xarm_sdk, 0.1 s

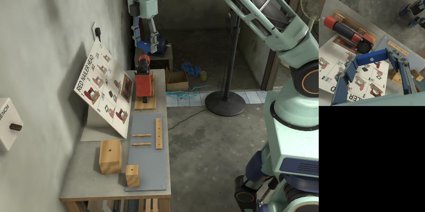R 547 -279 320, 1 0 -100, -86 51 -1, 75. Base. Camera 293 633 783, 17 -75 -64, -98 -19 -4
arm.set_servo_cartesian([546.9, -279.3, 320.0, -179.5, 0.2, -120.9])
arm.set_gripper_position(461)
base.move(0.0, 0.0, 0.0)

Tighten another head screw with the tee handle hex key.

arm.set_servo_cartesian([547.9, -279.6, 304.0, -179.9, -0.2, -131.3])
arm.set_gripper_position(401)
base.move(0.0, -0.1, 0.0)
